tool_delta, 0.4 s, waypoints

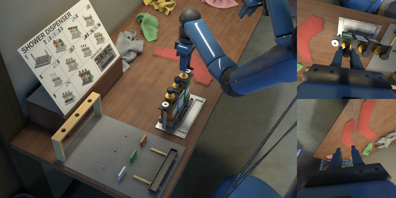R 425 789 1313, -17 90 39, -92 0 -40, 32. L 158 900 1093, 0 100 0, -45 0 -89, 26. Base. Camera 1910, 1 71 71, 100 -1 0

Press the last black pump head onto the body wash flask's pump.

R500500500 L500499511500500500474 B500500500
